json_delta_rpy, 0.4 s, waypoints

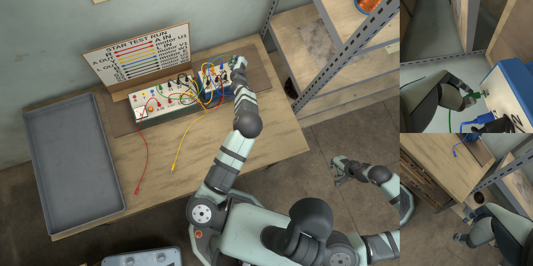R 383 -258 971, -28 -16 -94, 81 49 -33, 17, tips 13 18 104, 13 60 105, 5 36 63, -8 34 56. L 706 279 1005, 39 62 -68, -90 41 -15, 2, tips 10 -28 104, 15 -46 106, 6 -38 53, -9 -36 47. Base. Camera 66 218 2268, 23 8 -97, 31 -95 0

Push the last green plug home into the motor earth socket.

{"right": {"position": {"x": 0.1, "y": 0.1, "z": 0.0}, "rotation": {"roll": -0.1, "pitch": 0.0, "yaw": 0.0}, "thumb": {"thumb_x": 0.1, "thumb_y": -0.1, "thumb_z": 0.0}, "index": {"index_x": -0.2, "index_y": 0.1, "index_z": 0.0}, "middle": {"middle_x": 0.7, "middle_y": 0.0, "middle_z": 0.3}, "ring": {"ring_x": 0.0, "ring_y": -0.2, "ring_z": 0.1}}, "left": {"position": {"x": -1.3, "y": 1.2, "z": -0.4}, "rotation": {"roll": -1.1, "pitch": -2.9, "yaw": 0.0}, "grip": 0.00, "thumb": {"thumb_x": 4.1, "thumb_y": -12.0, "thumb_z": -3.0}, "index": {"index_x": 0.9, "index_y": 11.0, "index_z": -4.0}, "middle": {"middle_x": 0.0, "middle_y": 0.0, "middle_z": -0.1}, "ring": {"ring_x": 0.2, "ring_y": 0.2, "ring_z": 0.2}}}
